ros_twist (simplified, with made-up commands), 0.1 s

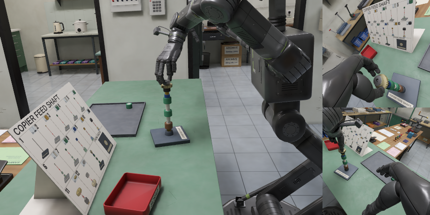R 375 -194 338, -16 39 -91, 92 39 0, 96, tips 15 -12 123, 21 106 124, 4 106 125, -13 107 122, -28 104 102. L 452 128 246, 0 0 -100, -46 -89 0, 35, tips 15 -22 124, 24 -72 125, 6 -72 125, -10 -41 65, -22 -39 59. Base. Camera 364 1199 540, 10 -93 -35, -99 -8 -6

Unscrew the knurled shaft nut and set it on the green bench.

right_twist: {linear: {x: 0.000, y: 0.000, z: 0.000}, angular: {x: 0.00, y: 0.00, z: 0.00}}
right_gripper: {position: 0.096}
right_thumb: {thumb_x: 0.000, thumb_y: 0.000, thumb_z: 0.000}
right_index: {index_x: 0.000, index_y: 0.000, index_z: 0.000}
right_middle: {middle_x: 0.000, middle_y: 0.000, middle_z: 0.000}
right_ring: {ring_x: 0.000, ring_y: 0.000, ring_z: 0.000}
right_little: {little_x: 0.000, little_y: 0.000, little_z: 0.000}
left_twist: {linear: {x: -0.008, y: 0.006, z: 0.001}, angular: {x: 0.02, y: 0.01, z: -1.82}}
left_gripper: {position: 0.035}
left_thumb: {thumb_x: 0.000, thumb_y: 0.000, thumb_z: 0.000}
left_index: {index_x: 0.000, index_y: 0.000, index_z: 0.000}
left_middle: {middle_x: 0.000, middle_y: 0.000, middle_z: 0.000}
left_ring: {ring_x: 0.000, ring_y: 0.000, ring_z: 0.000}
left_little: {little_x: 0.000, little_y: 0.000, little_z: 0.000}
cmd_vel: {linear: {x: 0.000, y: 0.000}, angular: {z: 0.00}}
